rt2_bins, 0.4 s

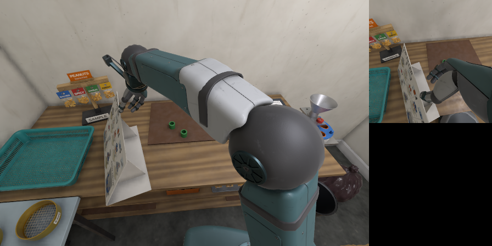R 426 478 337, -29 56 -77, 85 -22 -48, 36, tips 15 21 124, 21 72 125, 4 73 126. Base. Camera 19 187 729, 68 12 -72, 18 -98 0

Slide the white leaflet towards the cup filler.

0 132 132 124 109 159 84 158 128 128 128 128 128 128 128 128 128 128 128 128
